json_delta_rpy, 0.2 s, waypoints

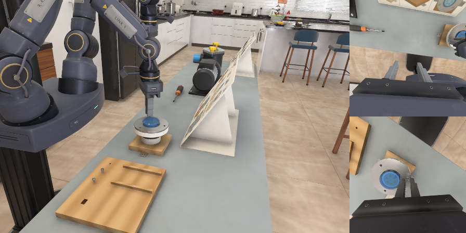R 408 21 108, 0 0 -100, -53 85 0, 13. L 339 237 262, 0 0 -100, 0 -100 0, 50. Base. Camera 649 -769 486, -16 89 -43, 98 20 5

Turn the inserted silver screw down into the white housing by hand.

{"right": {"position": {"x": -0.9, "y": -0.4, "z": 6.4}, "rotation": {"roll": 0.0, "pitch": 0.1, "yaw": 22.5}}, "left": {"position": {"x": -0.1, "y": -0.1, "z": 0.1}, "rotation": {"roll": 0.1, "pitch": 0.0, "yaw": 0.0}}, "base": {"forward": 0.0, "left": 0.1, "turn_left": 0.0}}
